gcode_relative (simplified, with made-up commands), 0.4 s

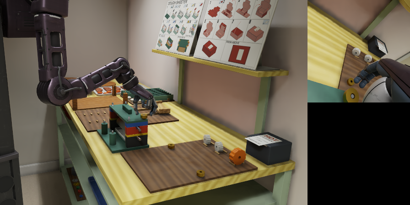R 380 -254 150, 0 0 -100, 74 -67 0, 41, tips 12 13 104, 20 66 105, 6 67 105, -8 34 54, -18 33 48. Base. Camera -362 -1057 486, 68 69 -26, 72 -70 3

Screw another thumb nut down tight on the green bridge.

G91 G1 X11.7 Y-16.7 Z21.9 A-0.4 B0.0 C11.3 S41.5
M100 (ring) 0.0 -0.1 2.2
M100 (little) 0.4 0.0 1.0
